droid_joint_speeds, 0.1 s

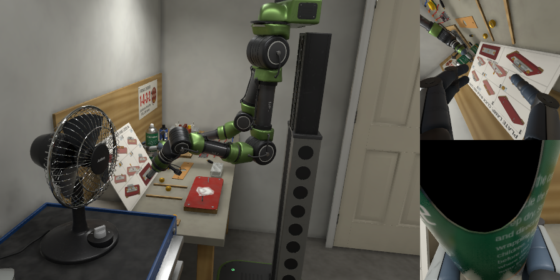R joints 3 5 66 103 -48 -19, 681 -159 118, 100 6 -8, 6 -100 0, 2, tips 0 -8 140, 12 12 140, -12 10 140. L joints 32 -6 115 29 -82 -124, 482 272 189, 38 -77 -51, 48 63 -61, 74, tips 0 46 146, 12 -45 147, -12 -45 147. Torso joints 750. Base. Camera 139 1495 700, 10 -95 -30, -99 -12 4

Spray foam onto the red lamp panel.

[0.00, 0.00, 0.00, 0.00, 0.00, 0.00, 1.00, 0.000, 0.000, 0.000, 0.000, 0.000, 0.000, 0.000, 0.000, 0.000, 0.00, 0.00, 0.00, 0.00, 0.00, 0.00, 0.41, 0.000, 0.000, 0.000, 0.000, 0.000, 0.000, 0.000, 0.000, 0.000, 0.000, 0.000, 0.000, 0.00]
